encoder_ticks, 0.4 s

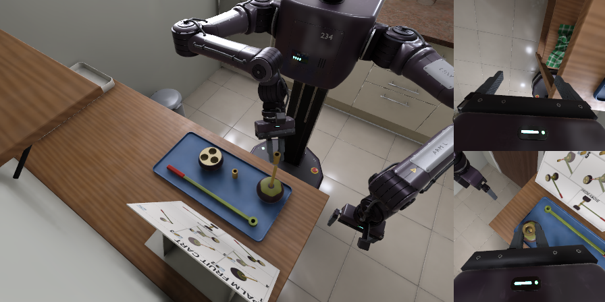R joints 94 27 -86 114 -70 -20 -46, 483 47 227, 44 36 -82, 65 -76 0, 22. L joints 96 52 -114 84 -71 5 122, 520 342 60, 0 0 -100, 0 -100 0, 110. Torso joints 746. Base. Camera 927 151 881, -49 -31 -82, -50 86 -3
3116,2353,1070,3344,1256,1823,1519,22,3135,2644,749,3000,1245,2110,3430,110,746,0,0,2048

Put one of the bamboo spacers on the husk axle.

3105,2337,1060,3313,1274,1812,1497,0,3135,2645,749,3001,1245,2110,3431,110,746,0,0,2048
